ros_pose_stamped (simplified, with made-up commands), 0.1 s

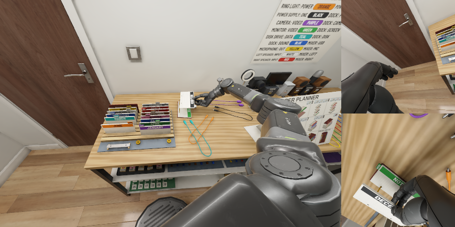R 528 -491 99, 56 82 -12, -3 -13 -99, 0, tips 15 40 124, 24 54 124, 6 55 125, -10 43 56, -22 42 50. L 271 340 477, 0 0 -100, -100 0 0, 96, tips 15 12 123, 21 -106 124, 4 -106 125, -13 -107 122, -28 -104 102. Base. Head -30 44. Camera 75 -42 582, 61 -36 -71, -50 -87 1
right_pose: {position: {x: 0.5277, y: -0.4906, z: 0.0991}, orientation: {x: -0.720, y: 0.206, z: -0.210, w: 0.628}}
right_gripper: {position: 0.0000}
right_thumb: {thumb_x: 0.0148, thumb_y: 0.0404, thumb_z: 0.1242}
right_index: {index_x: 0.0239, index_y: 0.0543, index_z: 0.1242}
right_middle: {middle_x: 0.0061, middle_y: 0.0545, middle_z: 0.1248}
right_ring: {ring_x: -0.0102, ring_y: 0.0427, ring_z: 0.0556}
right_little: {little_x: -0.0220, little_y: 0.0418, little_z: 0.0505}
left_pose: {position: {x: 0.2712, y: 0.3402, z: 0.4769}, orientation: {x: -0.707, y: 0.707, z: 0.001, w: 0.001}}
left_gripper: {position: 0.0960}
left_thumb: {thumb_x: 0.0150, thumb_y: 0.0120, thumb_z: 0.1231}
left_index: {index_x: 0.0211, index_y: -0.1057, index_z: 0.1242}
left_middle: {middle_x: 0.0040, middle_y: -0.1062, middle_z: 0.1253}
left_ring: {ring_x: -0.0126, ring_y: -0.1069, ring_z: 0.1215}
left_little: {little_x: -0.0282, little_y: -0.1044, little_z: 0.1022}
base: {forward: 0.0000, left: 0.0000, turn_left: 0.000}
head: {pan: -0.519, tilt: 0.766}

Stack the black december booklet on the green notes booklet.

right_pose: {position: {x: 0.5301, y: -0.4842, z: 0.0945}, orientation: {x: -0.720, y: 0.206, z: -0.210, w: 0.629}}
right_gripper: {position: 0.0001}
right_thumb: {thumb_x: 0.0155, thumb_y: 0.0569, thumb_z: 0.1174}
right_index: {index_x: 0.0223, index_y: 0.0474, index_z: 0.1213}
right_middle: {middle_x: 0.0056, middle_y: 0.0475, middle_z: 0.1218}
right_ring: {ring_x: -0.0105, ring_y: 0.0421, ring_z: 0.0562}
right_little: {little_x: -0.0216, little_y: 0.0418, little_z: 0.0503}
left_pose: {position: {x: 0.2713, y: 0.3402, z: 0.4769}, orientation: {x: -0.707, y: 0.707, z: 0.001, w: 0.001}}
base: {forward: -0.0001, left: -0.0002, turn_left: 0.000}
